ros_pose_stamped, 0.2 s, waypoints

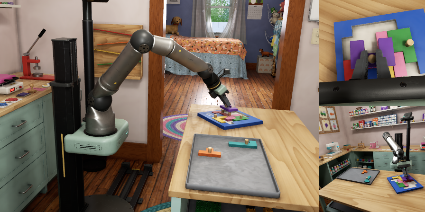R 649 178 81, 53 32 -78, 52 -86 0, 13. Base. Camera 564 -1468 524, -15 95 -28, 99 16 3
pose: {position: {x: 0.6486, y: 0.1782, z: 0.0806}, orientation: {x: -0.910, y: -0.253, z: -0.316, w: 0.088}}
gripper: {position: 0.0128}
base: {forward: 0.0000, left: 0.0000, turn_left: 0.000}

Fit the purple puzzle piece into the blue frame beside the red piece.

pose: {position: {x: 0.6547, y: 0.2030, z: 0.0797}, orientation: {x: -0.908, y: -0.261, z: -0.316, w: 0.090}}
gripper: {position: 0.0003}
base: {forward: 0.0000, left: 0.0001, turn_left: 0.000}
